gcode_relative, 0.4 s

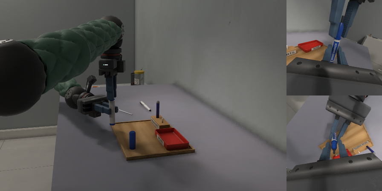R 803 -46 163, 0 -2 -100, 44 90 -2, 25. L 801 -43 111, 49 -87 0, -87 -49 0, 18. Camera 645 -961 411, 27 93 -26, 96 -28 1

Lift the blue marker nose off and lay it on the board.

T1 G91 G1 X0.0 Y-0.3 Z0.1 A0.0 B-0.7 C-47.7 S24.7
T2 G91 G1 X0.0 Y0.1 Z0.0 A0.0 B0.0 C0.0 S0.0
